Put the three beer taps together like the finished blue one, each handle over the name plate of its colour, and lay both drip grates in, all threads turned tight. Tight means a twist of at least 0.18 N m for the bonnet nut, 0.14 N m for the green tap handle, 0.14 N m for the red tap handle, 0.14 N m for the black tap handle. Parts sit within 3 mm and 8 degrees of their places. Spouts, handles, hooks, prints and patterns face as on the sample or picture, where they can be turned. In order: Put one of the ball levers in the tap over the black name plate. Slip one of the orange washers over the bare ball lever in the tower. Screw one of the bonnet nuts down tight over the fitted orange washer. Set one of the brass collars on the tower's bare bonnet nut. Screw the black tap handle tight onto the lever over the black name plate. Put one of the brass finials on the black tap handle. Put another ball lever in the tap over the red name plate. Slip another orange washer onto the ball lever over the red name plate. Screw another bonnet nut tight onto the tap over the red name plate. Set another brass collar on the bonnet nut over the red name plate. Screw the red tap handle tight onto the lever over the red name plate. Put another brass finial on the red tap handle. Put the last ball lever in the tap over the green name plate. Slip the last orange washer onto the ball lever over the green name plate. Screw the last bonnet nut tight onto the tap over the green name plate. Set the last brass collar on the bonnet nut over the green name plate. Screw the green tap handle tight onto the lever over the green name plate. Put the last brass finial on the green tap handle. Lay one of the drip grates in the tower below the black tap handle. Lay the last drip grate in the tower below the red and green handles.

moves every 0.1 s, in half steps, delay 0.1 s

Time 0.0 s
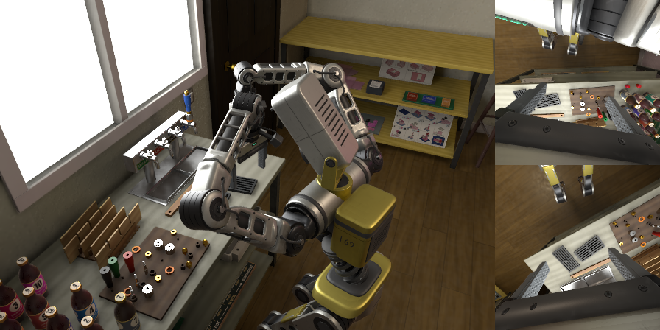C536 R495679542500600500434500425110e564637559 L496670471500600500434500425110e473642408

hold
L498496505
L497490514
L493482525e491492532
L491474536e489490543
L488466546e500480548
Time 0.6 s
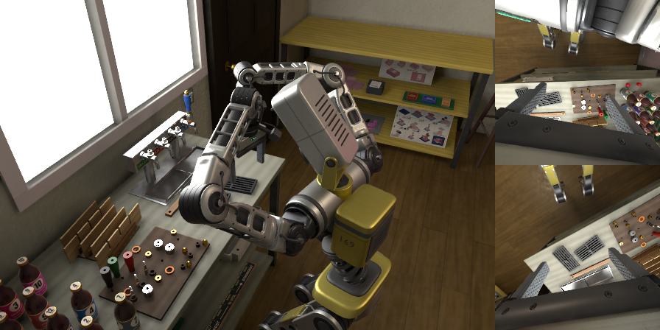C536 R495679542500600500434500425110e564637559 L495666476500600500434500425110e472641414

L487460553e510474550
L487460553e512474551
L488464550e511478549
L490472539e510484539
L493482525e508492525
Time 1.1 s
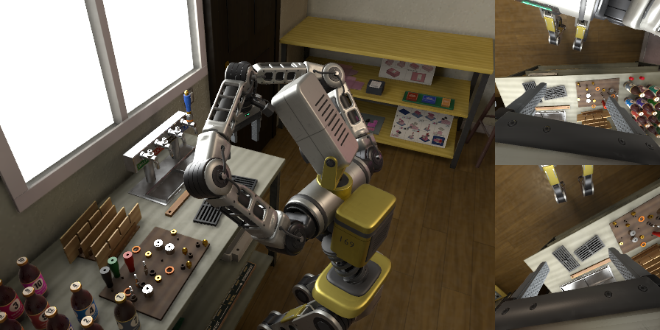C536 R495679542500600500434500425110e564637559 L492656488500600500434500425110e474635425

L496492512
hold
hold
hold
R500496500 L500496500
R500486500e500486500 L500484500e500486500
